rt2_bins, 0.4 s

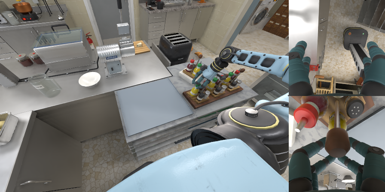R 364 -555 136, 26 22 -94, -65 76 0, 28, tips 20 -19 129, 19 25 131, -19 9 127, -19 -10 127. L 357 359 357, 0 0 -100, 0 -100 0, 112, tips 19 66 131, 19 -66 131, -19 -66 131, -19 66 131. Base. Head -30 52. Camera 117 -38 612, 53 -31 -79, -50 -87 0

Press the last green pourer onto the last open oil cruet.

0 128 130 144 94 169 125 174 127 128 129 128 126 128 128 134 130 128 123 130 128 128 128 128 128 128 0 128 128 128 128 128 128 128 128 128 128 128 128 128 128 128 128 128
